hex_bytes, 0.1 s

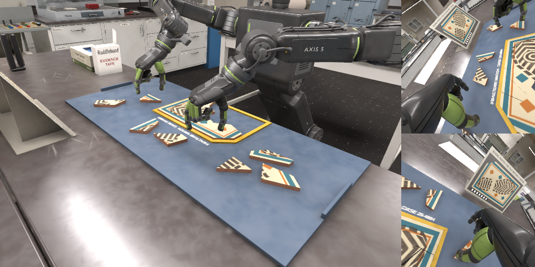R -164 322 869, -3 100 -2, -84 -3 -54, 47, tips 15 5 124, 15 89 125, 7 44 74, -10 40 66, -21 39 60. L 19 313 592, 0 100 -1, 100 0 -1, 42, tips 15 -8 124, 16 -86 126, 6 -43 74, -10 -40 66, -22 -39 60. Base. Camera 399, 1 49 87, 100 -2 0

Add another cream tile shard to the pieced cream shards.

7517D883281B7F380E8418008008008008008008008008008008008008008008008067FF7FD800800800903800800800800800800800800800800800800800800800800800800
